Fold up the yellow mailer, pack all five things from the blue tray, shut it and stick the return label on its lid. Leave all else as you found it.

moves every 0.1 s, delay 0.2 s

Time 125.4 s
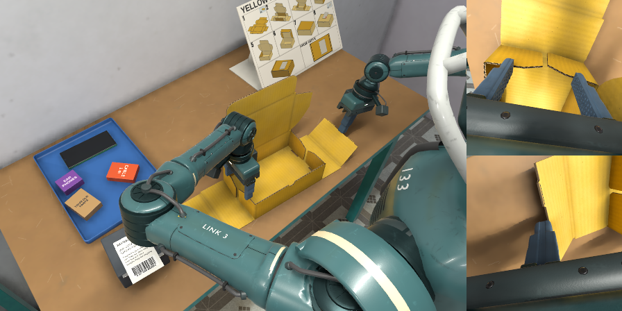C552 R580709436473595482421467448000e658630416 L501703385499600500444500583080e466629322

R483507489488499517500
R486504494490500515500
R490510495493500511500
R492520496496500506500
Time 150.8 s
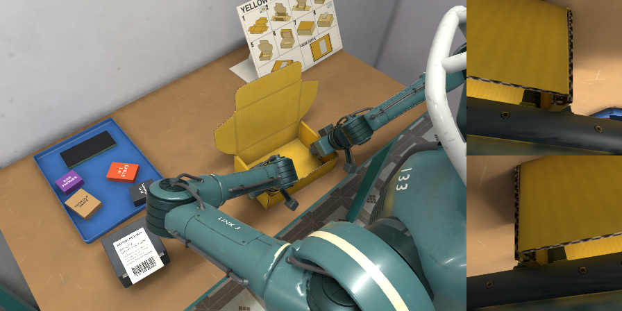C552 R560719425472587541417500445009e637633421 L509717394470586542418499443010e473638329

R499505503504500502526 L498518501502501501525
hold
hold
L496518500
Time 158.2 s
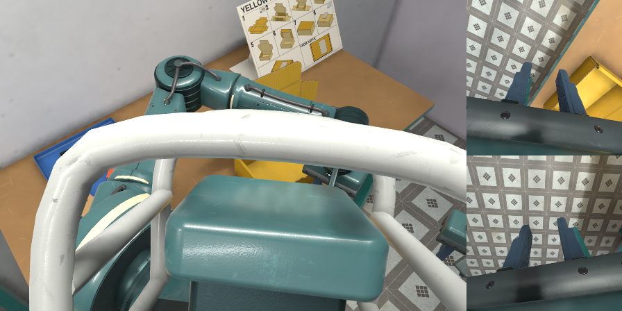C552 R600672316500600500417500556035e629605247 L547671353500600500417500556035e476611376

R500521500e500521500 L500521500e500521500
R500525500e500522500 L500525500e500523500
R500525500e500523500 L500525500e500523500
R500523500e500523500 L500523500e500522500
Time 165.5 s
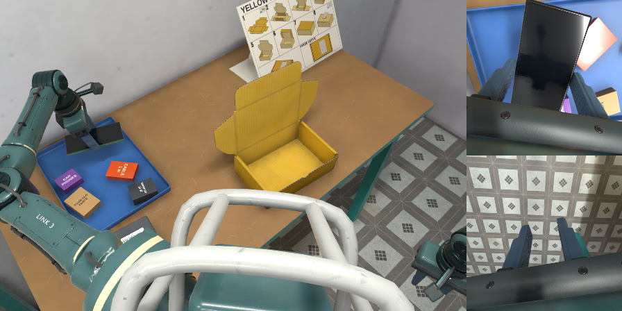C552 R600701316500600500417500556035e629634247 L405697419519598507530501405073e394648342

L557499464499535500500
L557499464499535499500
L558499463498536499500
L558499463499536500500
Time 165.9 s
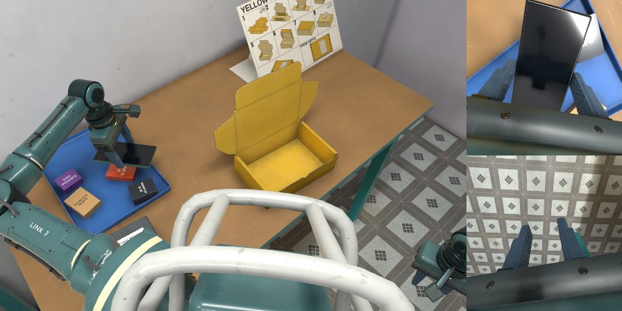C552 R600701316500600500417500556035e629634247 L429697404519598497478501402073e391649336

L558498463499536500500
L558498463499536499500
L557499464498535499500
L557499463499535500500
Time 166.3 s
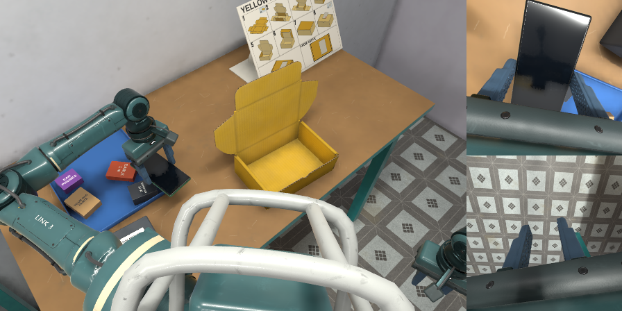C552 R600701316500600500417500556035e629634247 L454696389514598487430500428073e394648341

L557498463499535500500
Re500500500 L556498465499535499500e539489537
L554499473499535499500e547487538
L552499487500535500500e555488537
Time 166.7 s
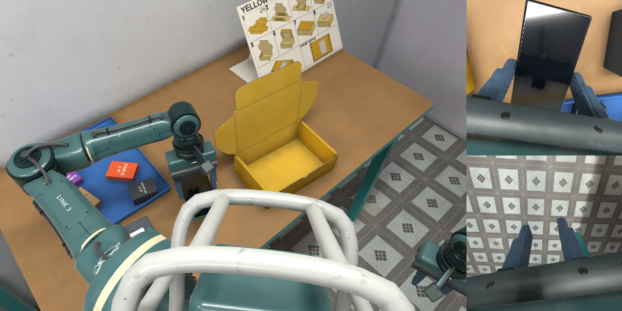C552 R600701316500600500417500556035e629634247 L479696373505598481404499473073e404645355

L548500512499534500500e559491532
L546500535499535500500e559494526
L544501546500535500500e560497520
L543501549501534500500e561497514
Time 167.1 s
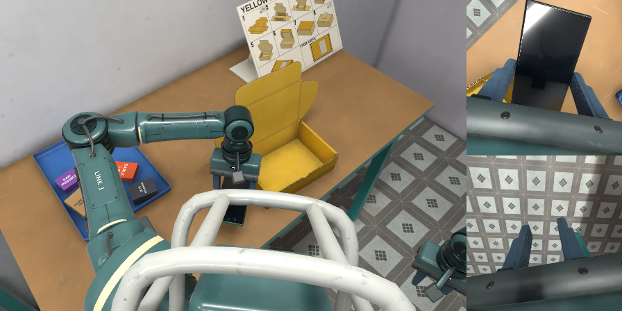C552 R600701316500600500417500556035e629634247 L501695373494598480404499527073e427640371

L542500550501534499500e562499509
L542501549501533500500e563501503
L538504542502522500500e559503499
L536505537502512500500e554505493
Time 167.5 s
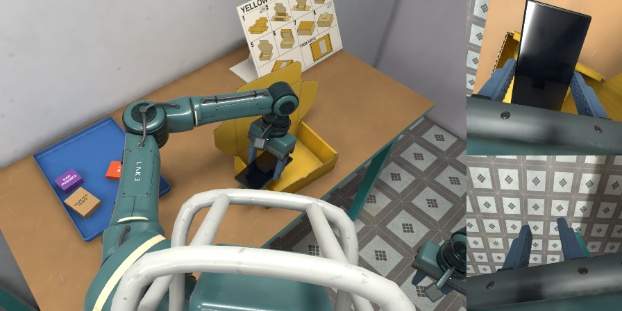C552 R600701316500600500417500556035e629634247 L520695395485598485430500572073e455639378

L529505530501506500500e549505490
L515504517
hold
hold
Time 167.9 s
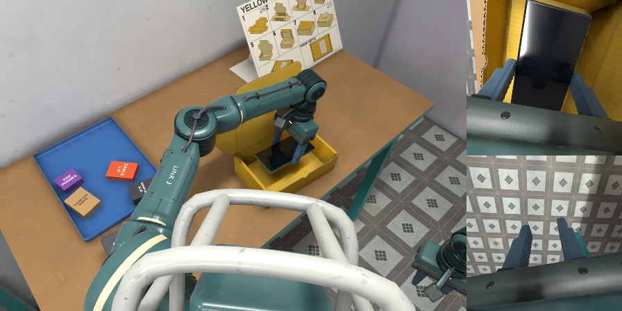C552 R601701316500600500417500556035e629634247 L535697409482598488444500583073e480641375

hold
hold
L500499500
L500498500
hold
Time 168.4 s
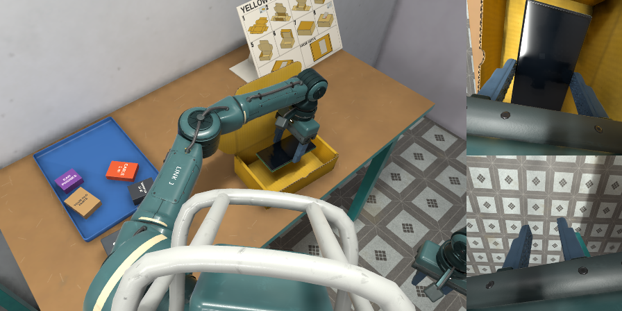C552 R600701316500600500417500556035e629634247 L535698410482598489444499583073e482642375

hold
L500517500
L499535500
L499542500
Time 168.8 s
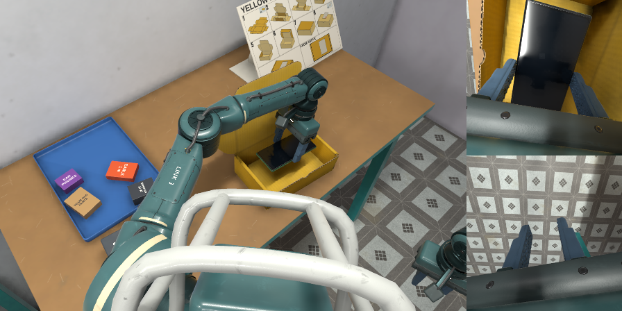C552 R600701316500600500417500556035e629634247 L535697410482598489444499583073e482641375

L500538500
L500526500
L500515500
L500509500
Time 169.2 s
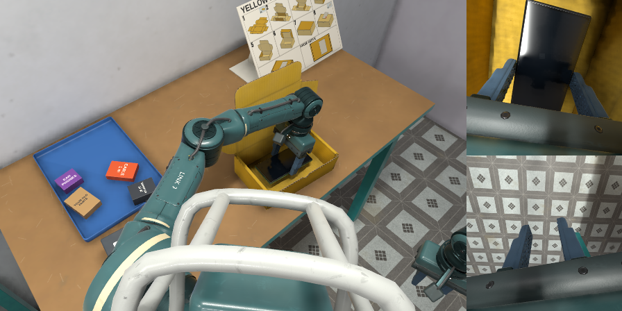C552 R600701316500600500417500556035e629634247 L535714410482598488444500583073e483650374

L500508499
L499507499
hold
L499507499
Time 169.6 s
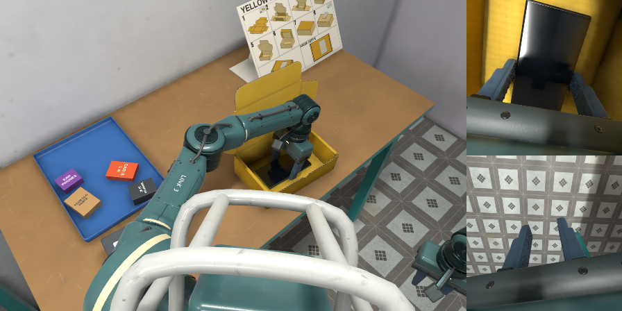C552 R600701316500600500417500556035e629634247 L535718410483598488444500583073e483653374

hold
L499508499501501501514
L499508499501501501513
hold
hold
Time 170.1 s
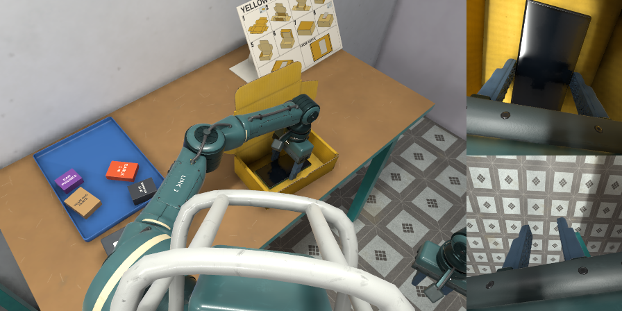C552 R600701316500600500417500556035e629634247 L535718410484598488444501583073e483653374

L497507502
hold
L497502502
L496479501e494486503
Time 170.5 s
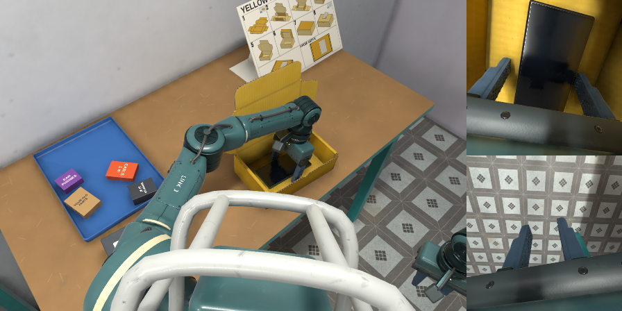C552 R600701315500600500417500556035e629634247 L535718409483598489445500583087e483653374

L493452498e486472506
L483442488e469468508
L471450478500499500500e454472508
L461465470500497499500e441480505
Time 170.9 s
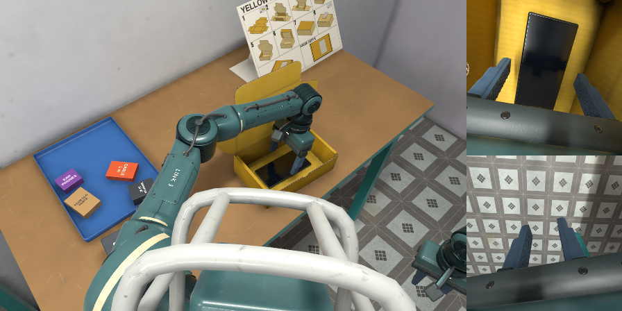C552 R601701316500600500417500556035e629634247 L533705408483598489445499583086e480647375

L457474464500496498500
L454478460500495498500
L453480459500494498500
L449484464500494498500
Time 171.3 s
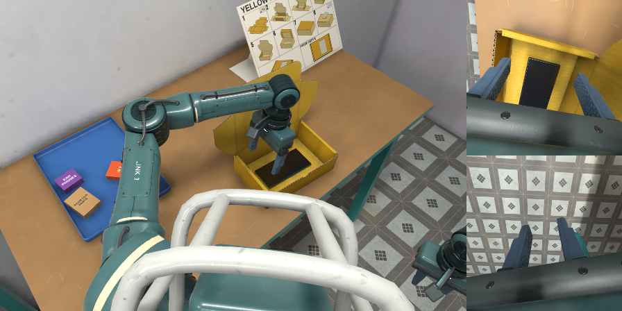C552 R600701316500600500417500556035e629634247 L515690394485598490441499581086e455637377

L444489471501495499500e439501479
L439496483501495499500
L436502494501495498500
L435505500501495498500
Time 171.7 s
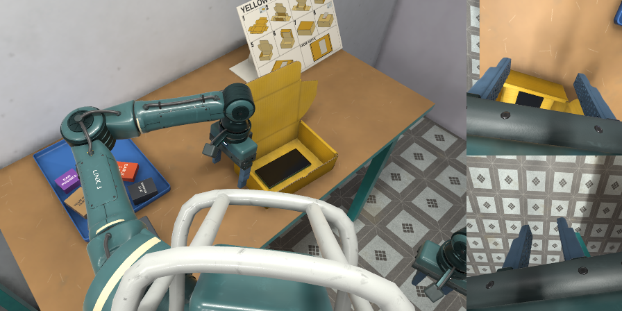C552 R600701316500600500417500556035e629634247 L492684380489599493435499576086e428637371

L434506501501494499500
L434507502501494499500
L433507502502495499500
L433506501502495500500e469521449
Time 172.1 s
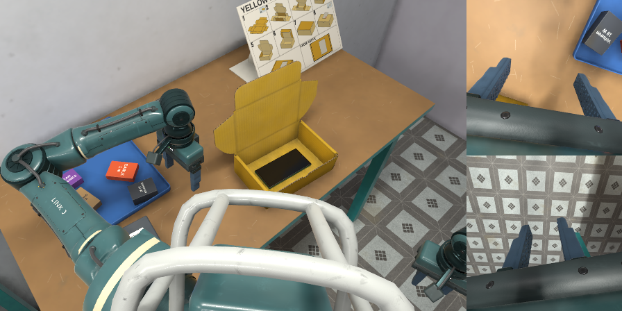C552 R600701316500600500417500556035e629634247 L463686379494600494428500570086e403644353

L435506501502495500500e475515451
L435507501502495499500e479502450
L433506501502495499500e483491451
L433505502503495499500e489491458
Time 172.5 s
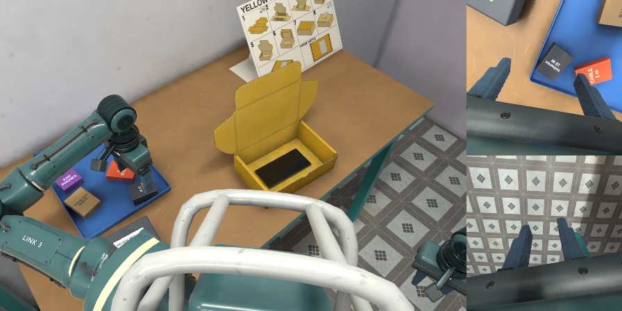C552 R600701316500600500417500556035e629634247 L434689380497600496423500564086e388652330

L434507502503495500500e493497465
L445520501502496500500e496502473
L459533500501497500500e498503482
L476526501501498500500e499504489
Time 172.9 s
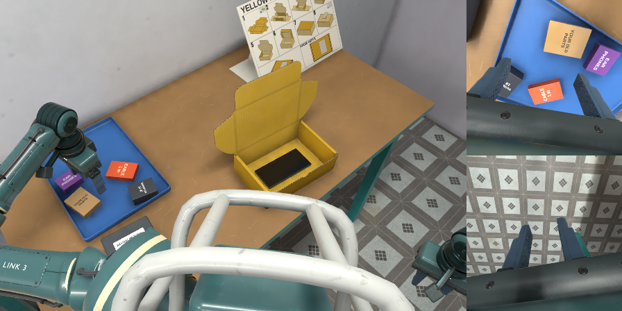C552 R600701316500600500417500556035e629634247 L406693380499600499419500558086e383649311

L492509500
L500501500
hold
hold
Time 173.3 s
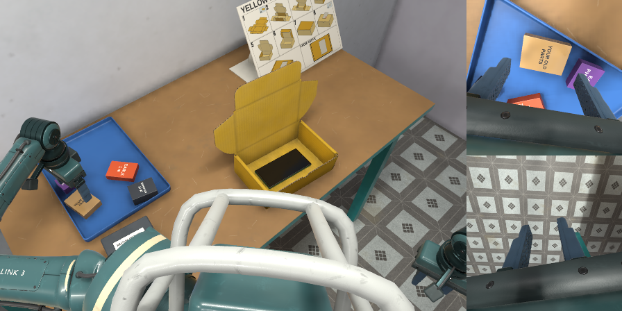C552 R600701316500600500417500556035e629634247 L397701380500600500417500556086e383651306

hold
hold
L501500500
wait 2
L499519501500500500506
L498536501
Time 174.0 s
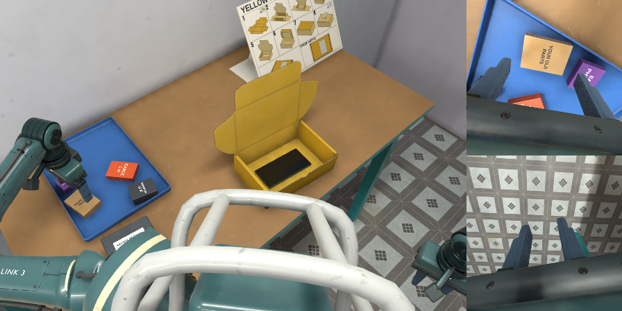C552 R600701316500600500417500556035e629634247 L398702380500600500417500556086e383651306

L498531500
L500519499
L500514499500500500500
L500512500
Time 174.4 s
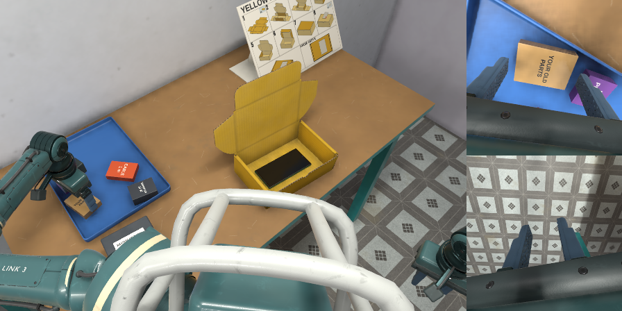C552 R600701316500600500417500556035e629634247 L397713380500600500417500556092e383651306

L500507501e500503500
L500502500e500503499
Le500501499
hold
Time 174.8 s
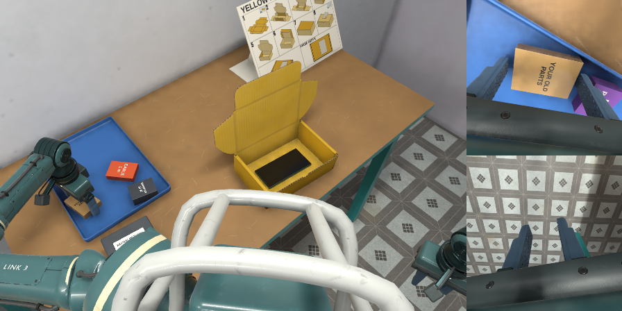C552 R600701316500600500417500556035e629634247 L397718380500600500417500556092e383652307

L500500500500500500479
hold
L500500500
hold
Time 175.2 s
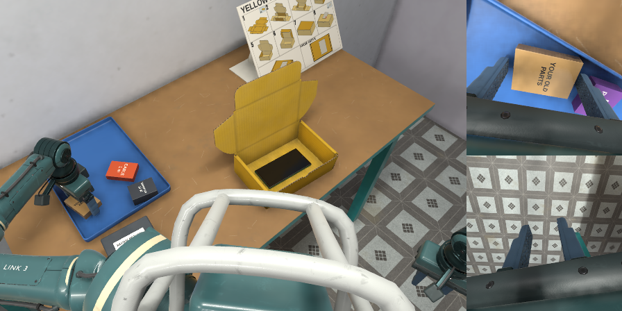C552 R600701316500600500417500556035e629634247 L397717380500600500417500556087e383652307

hold
hold
hold
L500500500500500500493
L500500500500500500504
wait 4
L500472501
L505446501e500497500
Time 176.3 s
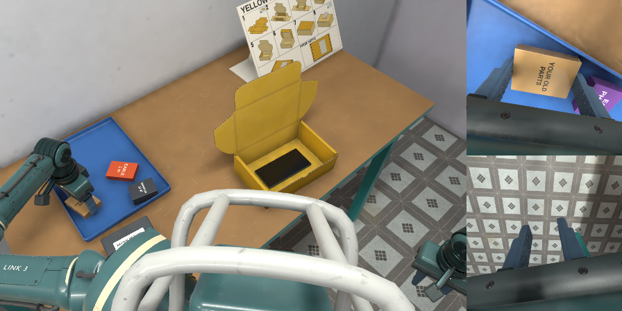C552 R600701316500600500417500556035e629634247 L397717380500600500417500556078e383652307

L524449499499501500500
L543465499499503500500
L558482500499505500500
L566494499500505499500
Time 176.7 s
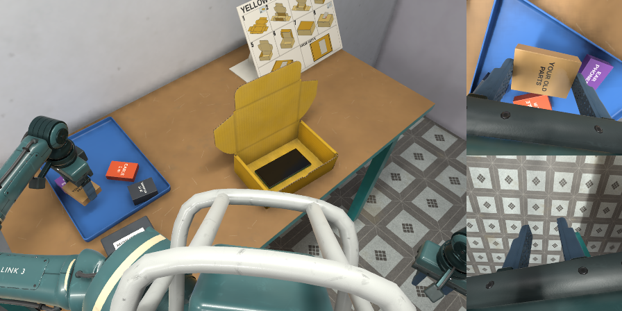C552 R600701316500600500417500556035e629634247 L404699380499600500418499557078e383651307

L568498499500505499500e507499534
L568499499500505499500e512500542
L568499499499505499500
L568499499499505498500
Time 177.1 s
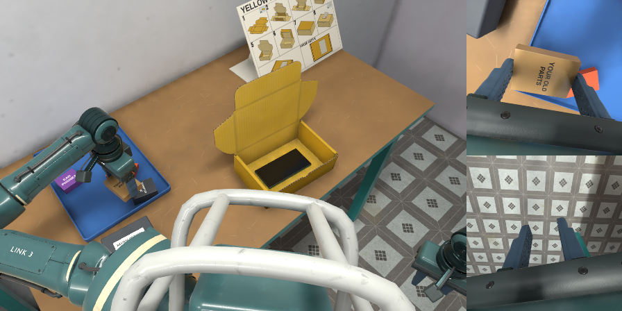C552 R600701316500600500417500556035e629634247 L432695380499600500423499563078e385649320

L568499499500505498500
L568499498500505499500
L567499498500505499500
L567499499500505499500e547494547
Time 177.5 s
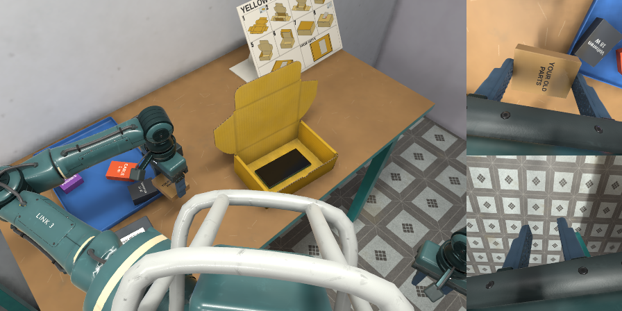C552 R600701316500600500417500556035e629634247 L462695380499600500428500569078e394647342

L567499501500505499500e554492544
L566499506500505499500
L562499518500505500500
L557500531500505500500
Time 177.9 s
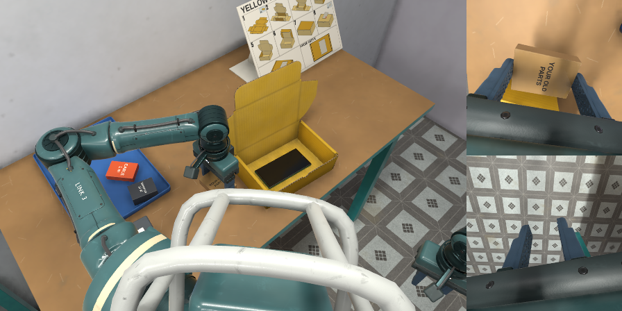C552 R600701316500600500417500556035e629634247 L492694380499600500433500575078e415644364

L554501539501505499500
L553501542501505499500e558498513
L552501543501505499500e559497508
L550501543502504499500e562498503
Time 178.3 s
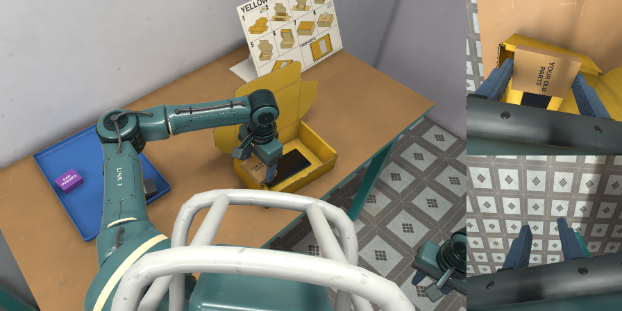C552 R600701316500600500417500556035e629634247 L517694394499600499439500579078e441644376

L542503538502503500500e557501498
L536505534e553501493
L529506530
L516503519
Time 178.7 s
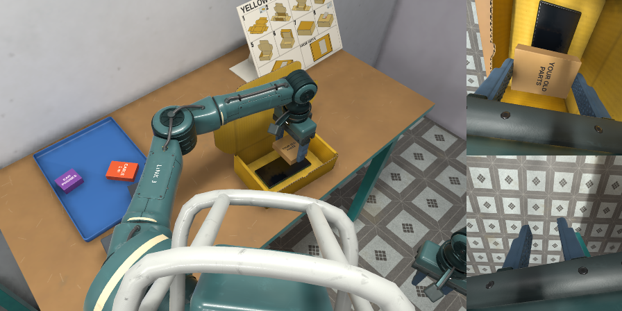C552 R601701316500600500417500556035e629634247 L538695410499600499443500582078e469643377

L504501508501501500500
L498500503
hold
hold
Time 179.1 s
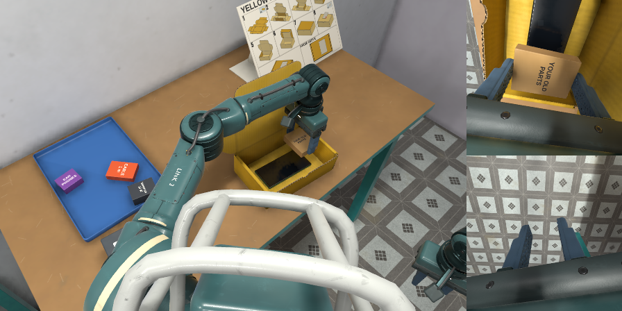C552 R600701316500600500417500556035e629634247 L545696416499600500444500583078e483644374

hold
hold
L498500501
hold
hold
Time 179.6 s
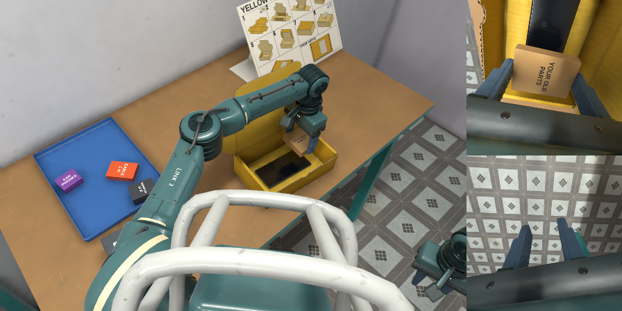C552 R600701316500600500417500556035e629634247 L545696417499600500444500583078e483644374

hold
L500515500
L500531500
L500537500
L500534499
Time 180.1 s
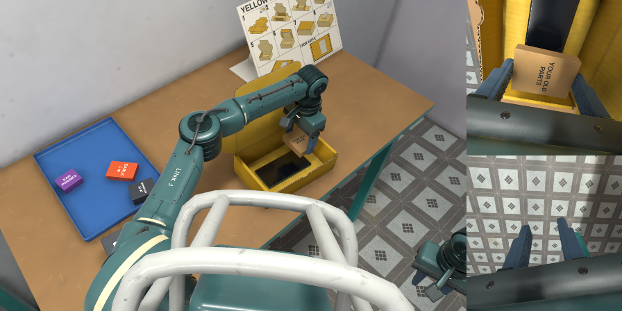C552 R600701316500600500417500556035e629634247 L544699417499600500444500583078e482645375

L500524499
L500514500
L500510500
L500510500
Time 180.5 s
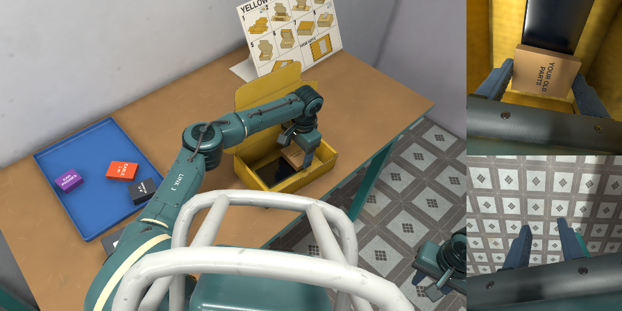C552 R600701316500600500417500556035e629634247 L544713417499600500444500583078e483652374

hold
hold
L499510499499500499514
hold
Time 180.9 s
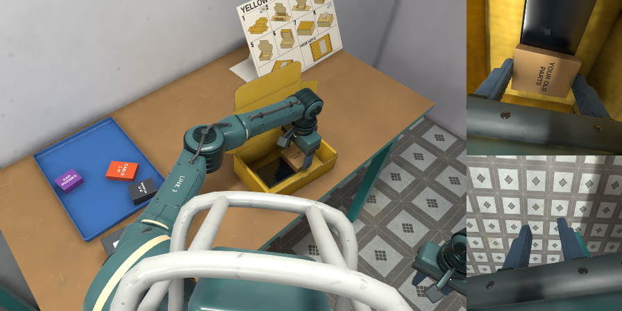C552 R600701315500600501417500556035e629634247 L544714417499600501444499583078e484653374

hold
hold
L501498500
hold
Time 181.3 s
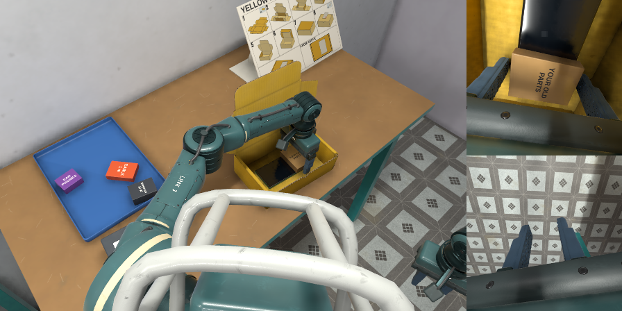C552 R600701316500600500417500556035e629634247 L544717417499600500444500583092e483654374

L500496500
L497473498
L492451495e484474507
L480450486500498500500e465472508
